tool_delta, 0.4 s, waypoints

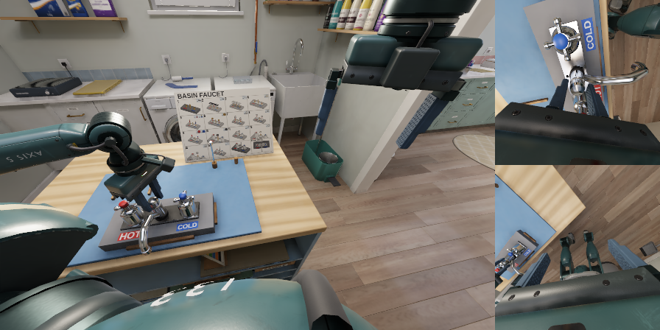R 180 133 232, 0 100 0, 94 0 -33, 110. L -255 364 273, 0 100 0, -27 -1 -96, 34. Base. Camera 490, 0 66 76, 100 0 0

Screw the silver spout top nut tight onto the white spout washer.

R500500500 L500499500500500488486 B499500500
